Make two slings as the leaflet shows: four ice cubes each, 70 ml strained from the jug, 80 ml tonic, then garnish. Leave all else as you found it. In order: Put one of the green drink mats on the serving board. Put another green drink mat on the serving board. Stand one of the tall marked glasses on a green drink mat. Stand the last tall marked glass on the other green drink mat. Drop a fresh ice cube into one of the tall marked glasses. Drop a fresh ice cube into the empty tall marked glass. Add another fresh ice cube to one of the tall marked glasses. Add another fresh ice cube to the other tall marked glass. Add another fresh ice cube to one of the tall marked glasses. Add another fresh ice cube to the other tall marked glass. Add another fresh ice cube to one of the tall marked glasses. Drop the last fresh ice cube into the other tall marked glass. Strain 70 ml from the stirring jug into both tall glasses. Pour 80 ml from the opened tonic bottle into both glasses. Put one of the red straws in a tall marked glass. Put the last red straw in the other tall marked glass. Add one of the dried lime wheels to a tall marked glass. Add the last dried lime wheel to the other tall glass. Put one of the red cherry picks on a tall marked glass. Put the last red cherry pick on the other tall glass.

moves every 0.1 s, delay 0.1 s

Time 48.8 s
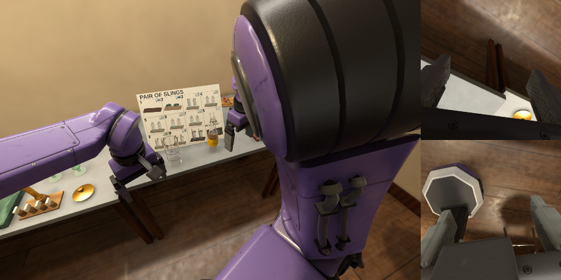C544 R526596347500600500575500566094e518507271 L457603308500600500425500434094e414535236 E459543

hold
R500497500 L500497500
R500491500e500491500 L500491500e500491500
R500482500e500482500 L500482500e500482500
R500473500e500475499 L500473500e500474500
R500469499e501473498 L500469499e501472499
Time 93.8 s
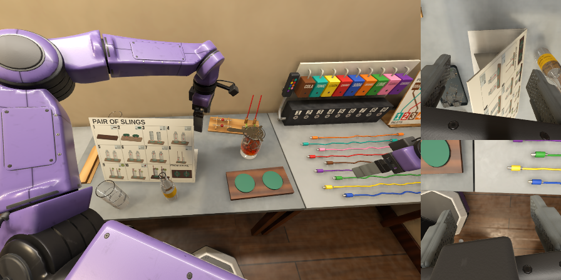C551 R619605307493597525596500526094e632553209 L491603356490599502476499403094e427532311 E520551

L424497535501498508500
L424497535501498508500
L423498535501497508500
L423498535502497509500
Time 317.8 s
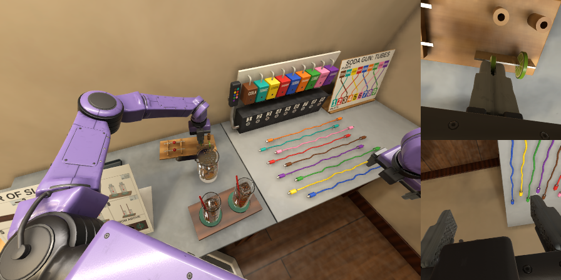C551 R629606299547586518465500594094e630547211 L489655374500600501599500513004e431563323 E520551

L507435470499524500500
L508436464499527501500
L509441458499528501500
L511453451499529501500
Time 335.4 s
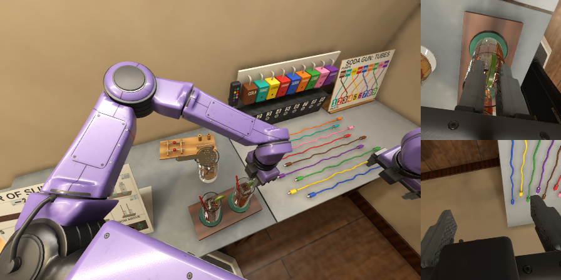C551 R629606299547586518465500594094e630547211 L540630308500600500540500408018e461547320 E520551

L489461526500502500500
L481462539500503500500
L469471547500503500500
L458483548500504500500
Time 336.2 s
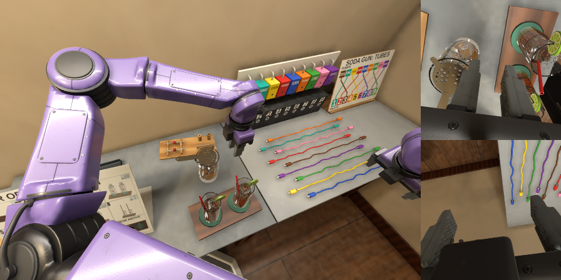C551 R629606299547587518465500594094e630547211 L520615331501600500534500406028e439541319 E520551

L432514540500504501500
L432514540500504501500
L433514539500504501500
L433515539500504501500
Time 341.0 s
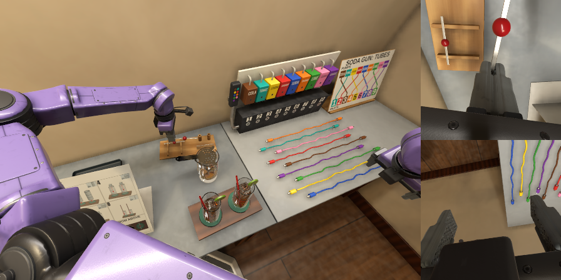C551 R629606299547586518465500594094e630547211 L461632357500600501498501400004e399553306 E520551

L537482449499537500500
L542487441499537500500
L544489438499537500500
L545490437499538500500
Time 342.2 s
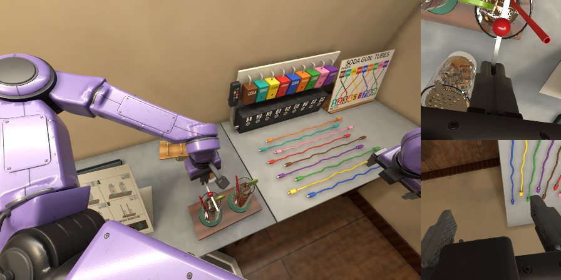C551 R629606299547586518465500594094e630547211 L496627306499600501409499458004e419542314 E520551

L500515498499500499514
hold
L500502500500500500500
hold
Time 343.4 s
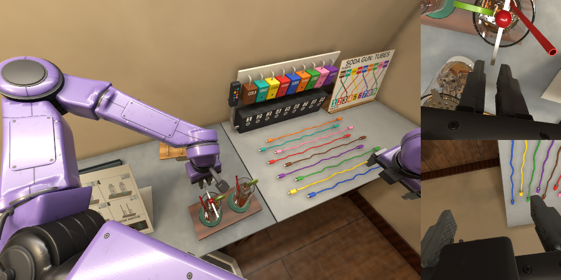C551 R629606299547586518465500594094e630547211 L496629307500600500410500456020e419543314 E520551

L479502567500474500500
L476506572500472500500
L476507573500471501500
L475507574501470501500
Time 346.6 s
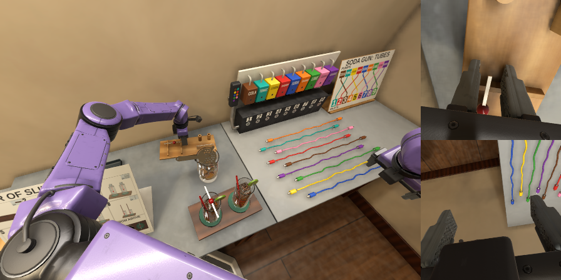C551 R629606299547586518465500594094e630547211 L467672385500600500517500401028e428575323 E520551

hold
hold
hold
hold
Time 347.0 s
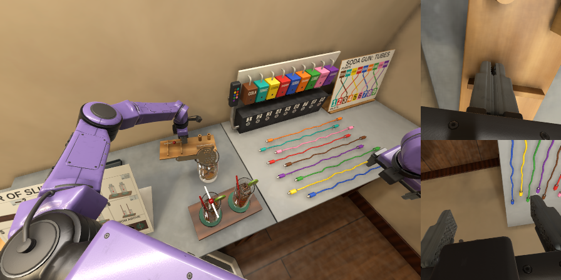C551 R629606299547586518465500594094e630547211 L467672385500600500517500401004e428575323 E520551

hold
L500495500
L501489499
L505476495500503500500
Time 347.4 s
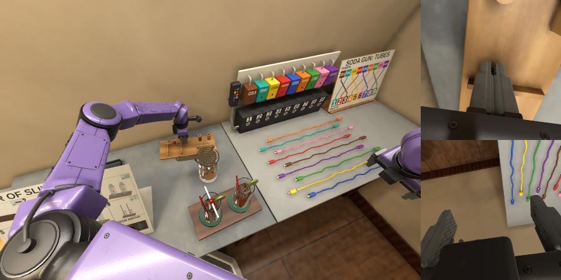C551 R629606299547586518465500594094e630547211 L467672385500600500517500401004e428575323 E520551

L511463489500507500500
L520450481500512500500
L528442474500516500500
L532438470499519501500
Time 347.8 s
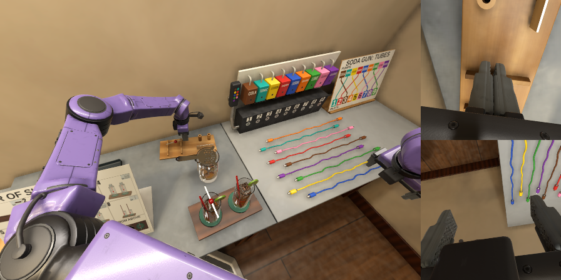C551 R629606299547586518465500594094e630547211 L470661382500600501510501401005e425567322 E520551

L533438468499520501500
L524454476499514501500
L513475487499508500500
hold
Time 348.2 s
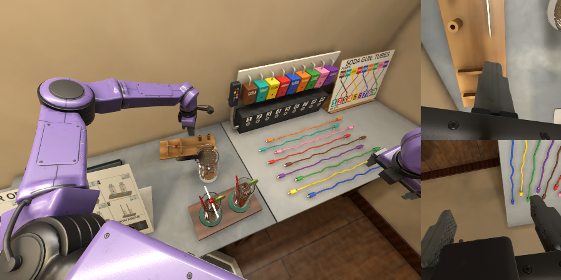C551 R629606299547586518465500594094e630547211 L480641372500600501489501401000e422555320 E520551

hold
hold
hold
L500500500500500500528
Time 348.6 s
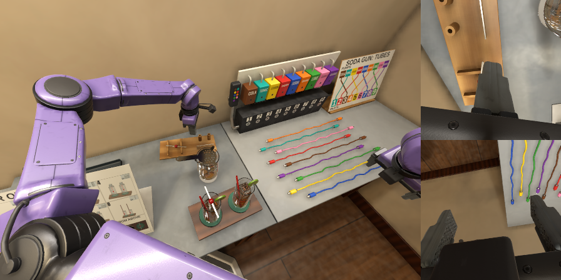C551 R629606299547586518465500594094e630547211 L482639371500600500487500401000e422554319 E520551

L497504500
L493510502500499500500
L486521505500498500500
L480530508500497500500
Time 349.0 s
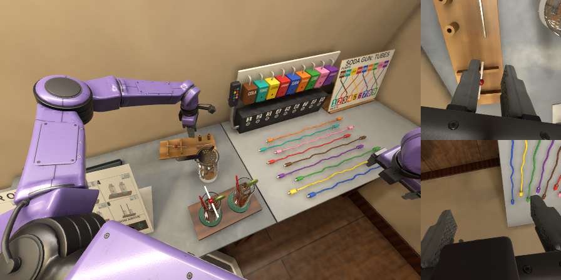C551 R629606299547586518465500594094e630547211 L481640371500600500487500401028e422555320 E520551

L475536510500497500500
L475537510500497500500
L479530508501497500500
L485521505
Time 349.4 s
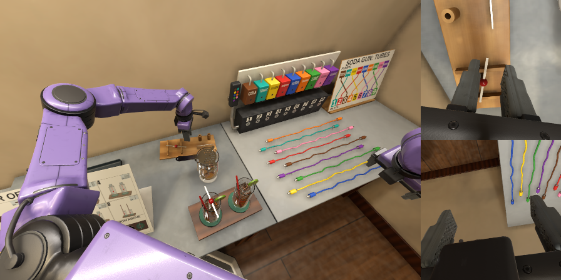C551 R629606299547586518465500594094e630547211 L473651374500600500490500400028e420561320 E520551

L492511502
L497504501
hold
hold
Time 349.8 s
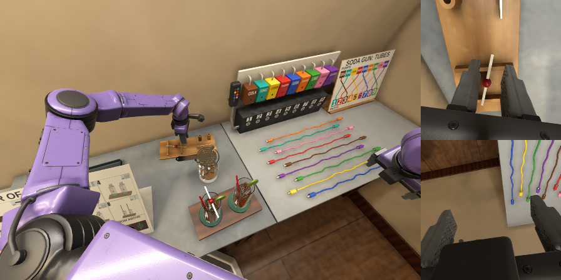C551 R629606299547586518465500594094e630547211 L470657376500600500492500400028e419563320 E520551

L500505500
L501511499
L501521498499499500500
L502529498
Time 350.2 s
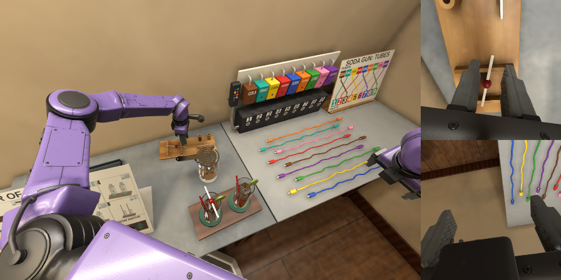C551 R629606299547586518465500594094e630547211 L470658376500600500492500400028e420564321 E520551

L502532498
L501530499
L501522499
L500514500
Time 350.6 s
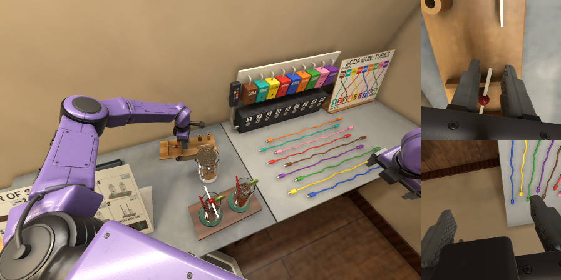C551 R629606299547586518465500594094e630547211 L470668375500600499493499400028e423569322 E520551

hold
hold
hold
L500500500500500500472
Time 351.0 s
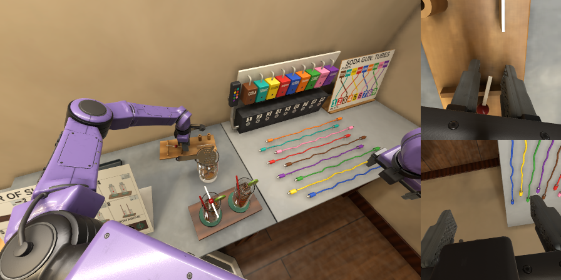C551 R629606299547586518465500594094e630547211 L470672375500600500493500400028e424571322 E520551

hold
hold
hold
hold
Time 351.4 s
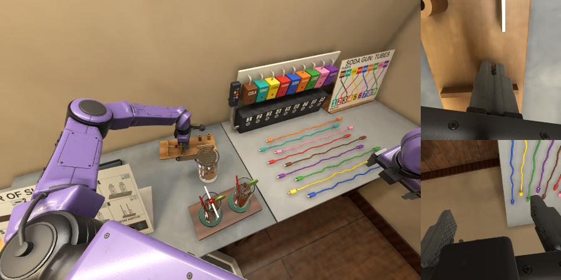C551 R629606299547586518465500594094e630547211 L470672375500600500493500400004e424571322 E520551

hold
L500495500
L500489499500501500500
L504476495500503500500
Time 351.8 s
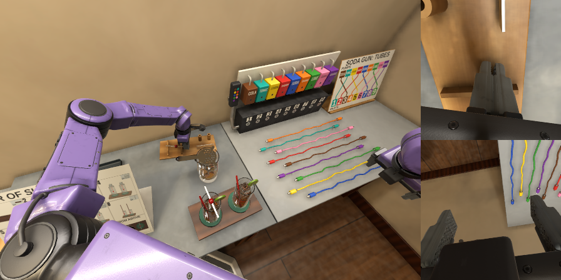C551 R629606299547586518465500594094e630547211 L470671375500600500493500400004e423571322 E520551

L509462490500506500500
L516448483500510500500
L521439477500513500500
L525434473500515500500
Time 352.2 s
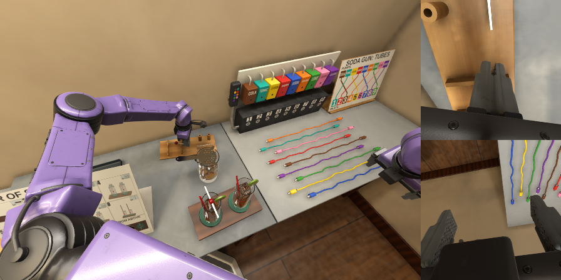C551 R629606299547586518465500594094e630547211 L473661372500600500487500401004e421565321 E520551

L526433472499516500500
L527432472499516500500
L527433472499516500500
L529436471499516501500
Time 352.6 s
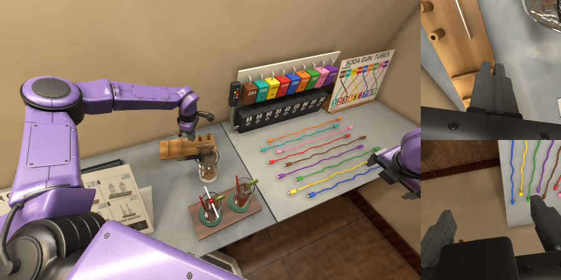C551 R629606299547586518465500594094e630547211 L483635362501600501467501406004e418550317 E520551

L532442469499517501500
L539454466499517501500
L546466463500517500500
L554481459500516500500
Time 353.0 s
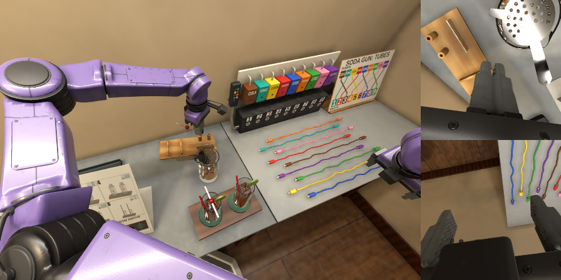C551 R629606299547586518465500594094e630547211 L492618353500600500451500413004e420543315 E520551

L559491457500516500500
L562498455499516500500
L563500455499516499500
L561502454499516499500
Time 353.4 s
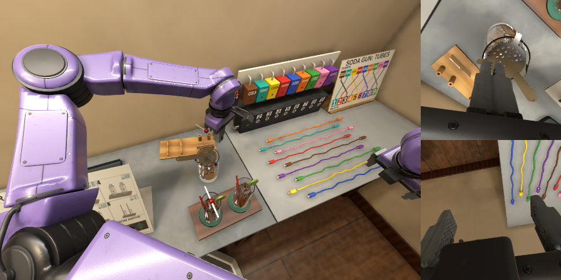C551 R629606299547586518465500594094e630547211 L511613339499600501436500423004e433539317 E520551

L558504452500516499500
L548508448500517499500
L537513444500517499500
L523520439500516499500
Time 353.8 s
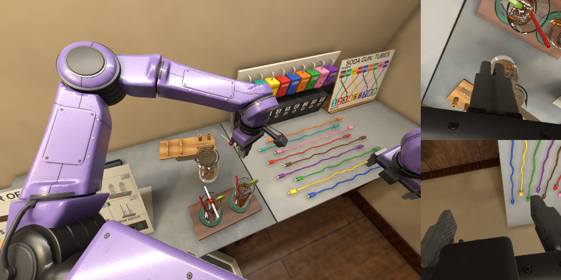C551 R629606299547586518465500594094e630547211 L531614323499600500422500437004e450538317 E520551

L511525435500516499500
L503530438499514499500
L499532446499512499500
L498532462499509500500
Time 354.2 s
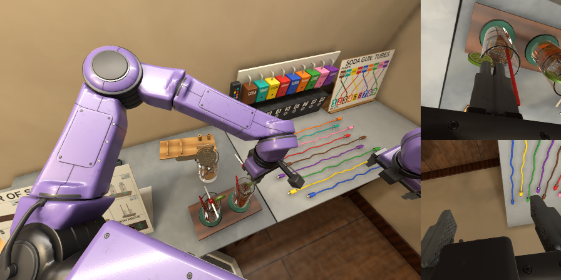C551 R629606299547586518465500594094e630547211 L537622302500600501412500453004e459540317 E520551

L498528478
L499521491
L500513497500501500514
hold
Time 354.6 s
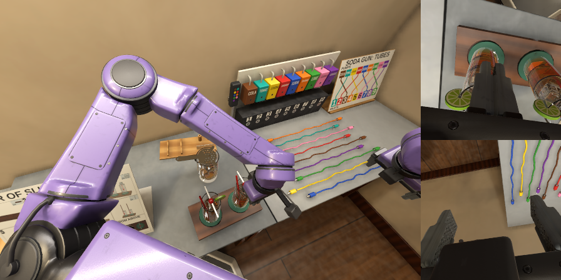C551 R629606299547586518465500594094e630547211 L537632292500600500408500460004e464544318 E520551

L500502500
hold
hold
hold
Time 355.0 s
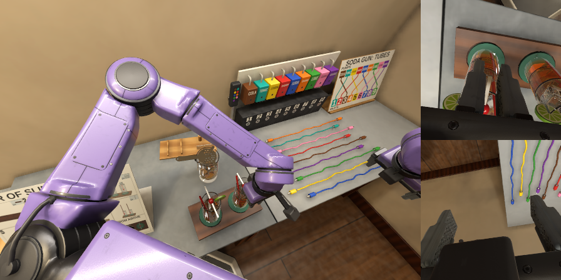C551 R629606299547586518465500594094e630547211 L537634292500600500408500461018e465545318 E520551

L499495500
L499487500
L496472501
L492458503
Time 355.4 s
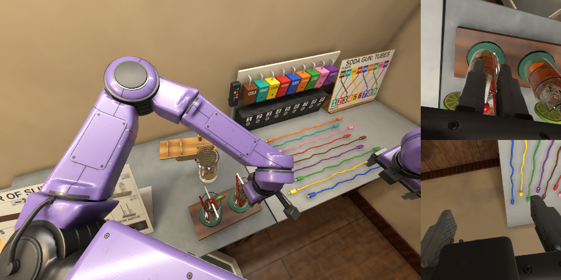C551 R629606299547586518465500594094e630547211 L537632292500600500408500461018e464544318 E520551

L482448506
L471447510
L457456515
L445469519500500500540
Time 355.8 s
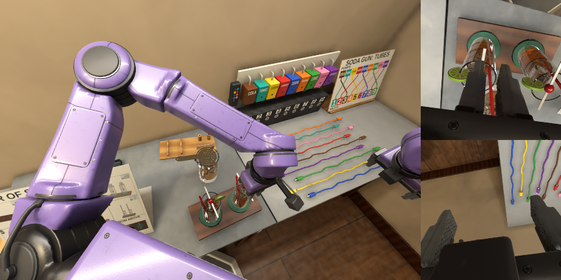C551 R629606299547587518465500594094e630547211 L532617294500600500408500461018e454537316 E520551

L436483522500500500540
L432492524500500501540
L438498522499500501538
L448501517
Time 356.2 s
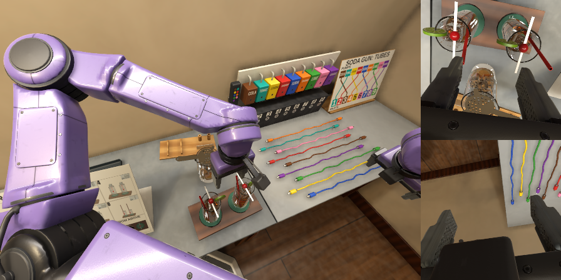C551 R629606299547587518465500594094e630547211 L512608301501600501408502461067e431535314 E520551

L465504512
L479506507
L490505504
hold
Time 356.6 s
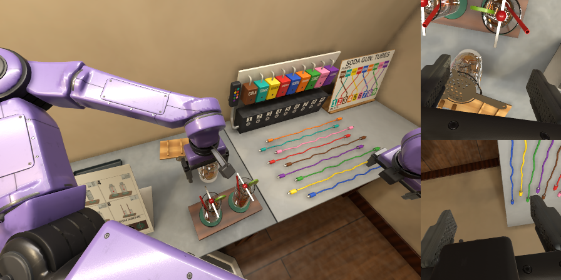C551 R629606299547586518465500594094e631547211 L498609305501600500408501461094e416538310 E520551

hold
hold
hold
hold
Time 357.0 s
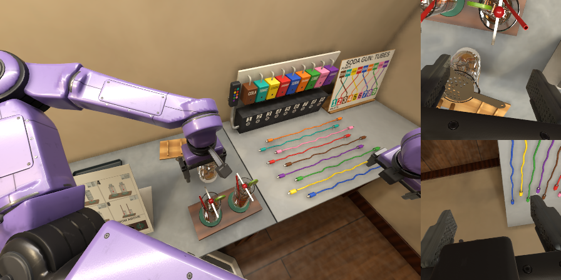C551 R629606299547586518465500594094e630547211 L497610306500600500408500461094e414538310 E520551

hold
hold
hold
hold
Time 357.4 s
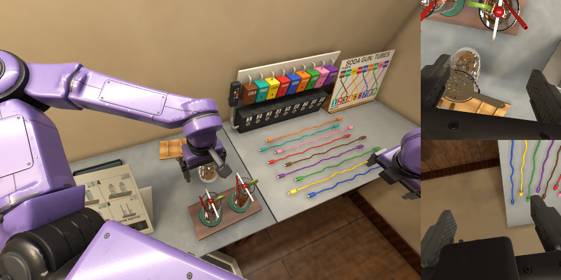C551 R629606299547586518465500594094e630547211 L497610306500600500408500461094e414538310 E520551

hold
hold
hold
hold
